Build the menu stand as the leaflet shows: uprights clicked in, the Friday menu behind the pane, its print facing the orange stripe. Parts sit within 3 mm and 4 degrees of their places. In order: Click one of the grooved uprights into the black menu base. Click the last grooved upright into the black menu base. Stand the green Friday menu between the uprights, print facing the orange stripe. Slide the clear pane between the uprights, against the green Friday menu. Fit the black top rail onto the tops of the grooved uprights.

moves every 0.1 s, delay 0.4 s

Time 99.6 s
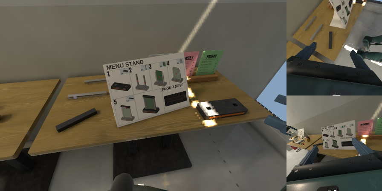C540 R580557305435506576576505565110e592604214 L392551311551570550547526416110e368566232 E492540

B511516434
B512517429
B513518424
B513518421
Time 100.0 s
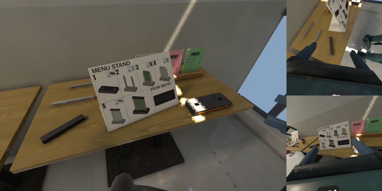C540 R580557305435506576576505565110e592604214 L392551311551570550547526415110e368566231 E492540

B513519418
B514519418
B514519418
B514518420
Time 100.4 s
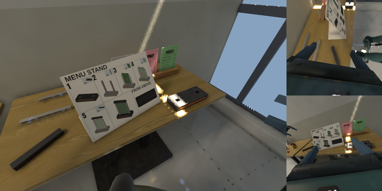C540 R580557305435506576576505565110e592604214 L392551311551570550547526415110e368566232 E492540

B513518422
B512518425
B511517429
B511515434
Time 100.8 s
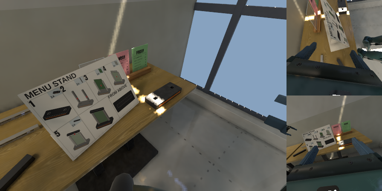C540 R580557305435507576576505565110e592604214 L392551311551570550547526415110e368566231 E492540

B510513441
B508512448
B507511456
B505509464
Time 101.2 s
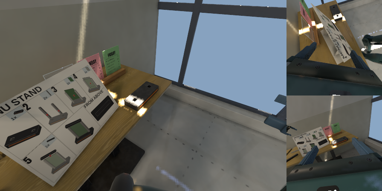C540 R580557305435507576576505565110e592604214 L392551311551570550547526415110e368566231 E492540

B504506474
B503504483
B501502492
hold
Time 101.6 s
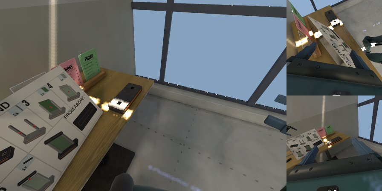C540 R580557305435506576576505565110e592604214 L392551311551570550547526415110e368566231 E492540

hold
hold
hold
hold
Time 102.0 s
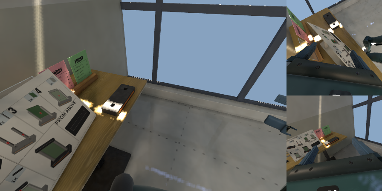C540 R580557305435507576576505565110e592604214 L392551311551570550547526415110e368566231 E492540

hold
E513499
E538496
E572492
E605489
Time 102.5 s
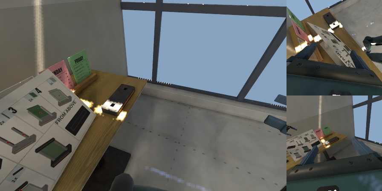C540 R580557305435507576576505565110e592604214 L392551311551570550547526416110e368566231 E492540

E629487
E639486
E636486
E619487
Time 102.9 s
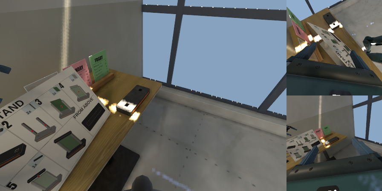C539 R589557294445507584584505554110e589604202 L403551324557570543536526410110e370567248 E500539

E589491
E553494
hold
hold
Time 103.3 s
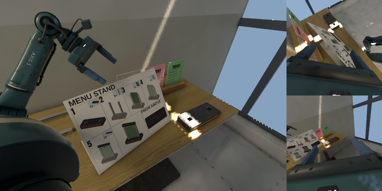C535 R611558228506507600600505494110e556606153 L478553362571570501475526407110e407568320 E536535

hold
hold
hold
hold
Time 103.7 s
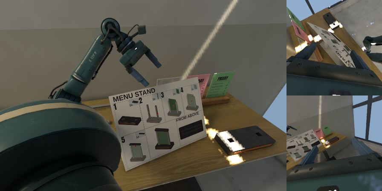C534 R607559201529507596595505471110e537606142 L511553363570570484454526415110e431569339 E550534

L500499507496499502460e494485502
L500498516493498504460e489469504
L498499525490495505460
L494503531488493506460
L488511535488490507463
L481520536490489508500
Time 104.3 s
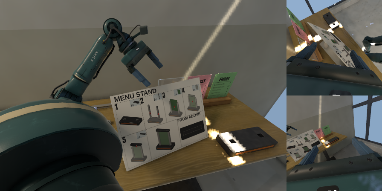C534 R607559200530507595595505470110e536607141 L512553363569570482453523415105e431566340 E550534

L476528534492488508500
L472531531495488508500
L469534527497488508500
L468534525498489507500
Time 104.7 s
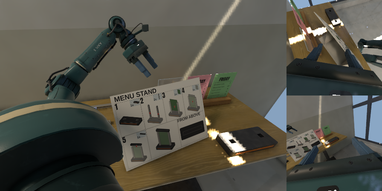C534 R607559200530507595595505470110e536606141 L509555376564573476461505408069e432557343 E550534

L467534523499490507500
L465534522500490507500
L464534520501490507500e488497493
L463533519501491507500e491501493
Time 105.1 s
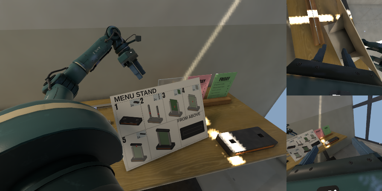C534 R607559200530507595595505470110e536606141 L498567390559578480478492403050e429555342 E550534

L462533518501491507500e493505494
L461532517502491508500e494507494
L459531515502491508500e495510494
L458530515503492508500
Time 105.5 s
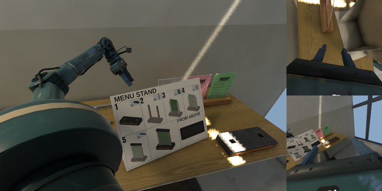C534 R607559200530506595595505470110e536606141 L483582399554583488493490401050e424553339 E550534

L458529515503492508500
L459530514503492508500
L467534511503494507500
L478537509502495505500
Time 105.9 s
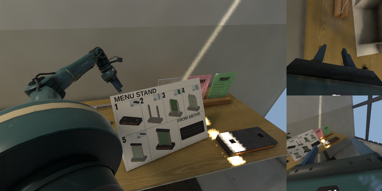C534 R607559200530506595595505470110e536606141 L467596407546589497508492401050e421556337 E550534

L491534506501497503500
L499525503501499502500
L501514501
hold
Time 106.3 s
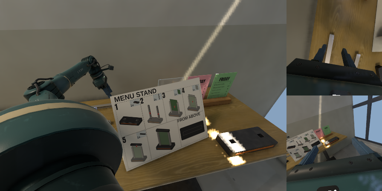C534 R607559200530506595595505470110e536607141 L450610413536593505519498402050e420559335 E550534

hold
hold
hold
L499507500
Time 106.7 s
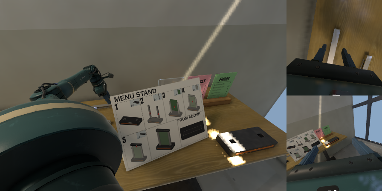C534 R607559200530507595595505470110e536607141 L448621414533594507521500402050e422563336 E550534

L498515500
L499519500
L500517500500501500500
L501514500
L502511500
